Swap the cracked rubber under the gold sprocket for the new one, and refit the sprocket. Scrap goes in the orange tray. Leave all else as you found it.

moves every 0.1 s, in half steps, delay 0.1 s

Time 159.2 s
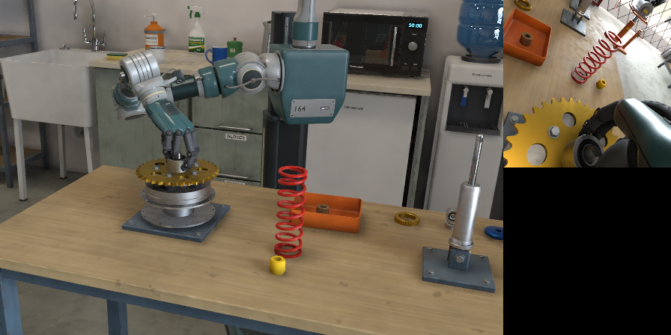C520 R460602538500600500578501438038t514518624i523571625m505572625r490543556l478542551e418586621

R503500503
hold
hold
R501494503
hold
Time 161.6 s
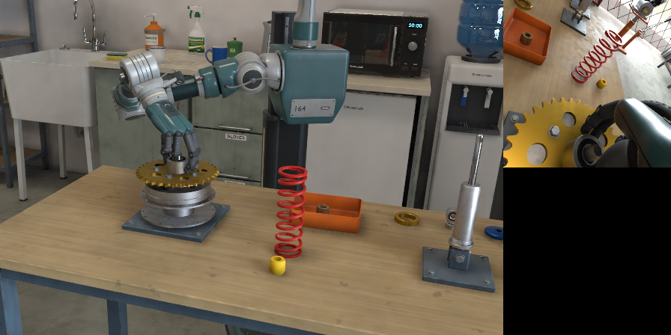C520 R460602538499600500578501438055t515511624i523581625m506582626r490541563l479539557e418586621

R501438503r500500502l500500502
R501420503
R503410503
R503414503r500500501
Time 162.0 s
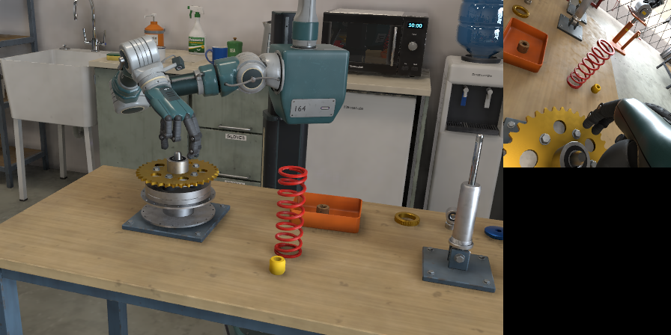C520 R460592538499600500578501438073t515503625i523591625m506591626r490541565l479539559e417580619

R501430503
R501452503
R501476503
hold
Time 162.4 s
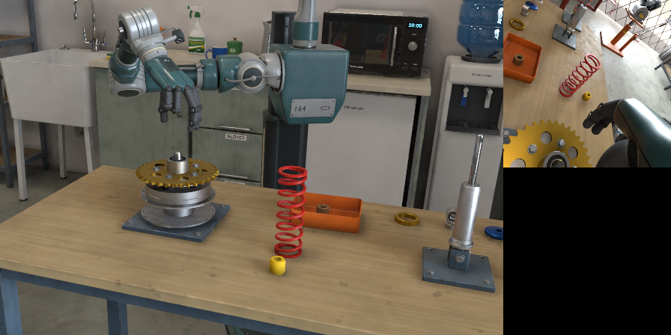C520 R460578538499600500578501438074t515502624i523591625m506592626r490541566l479539559e417568618

R501498503
hold
hold
hold
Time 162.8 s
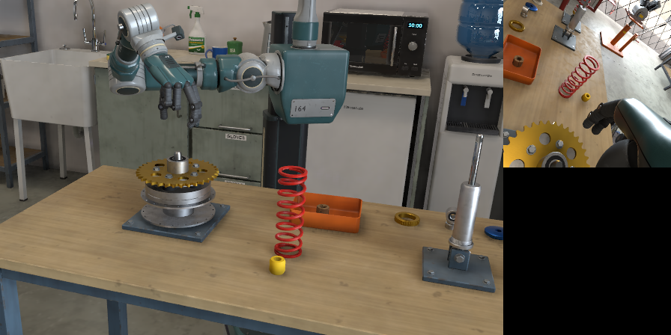C520 R460577538499600500578501438074t515502624i523591625m506592626r490541566l479539559e417567618

hold
hold
hold
hold
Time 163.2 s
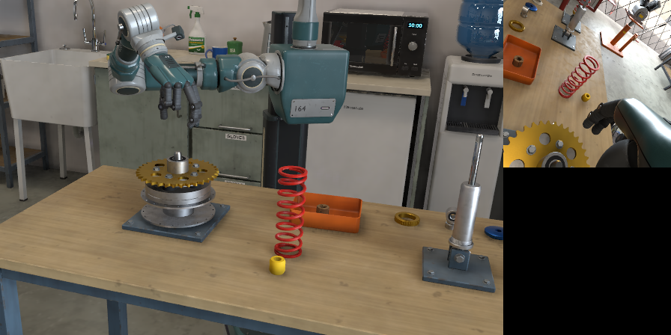C520 R460577538499600500578501438074t515502624i523591625m506592626r490541566l479539559e417567618

hold
hold
hold
hold
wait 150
done
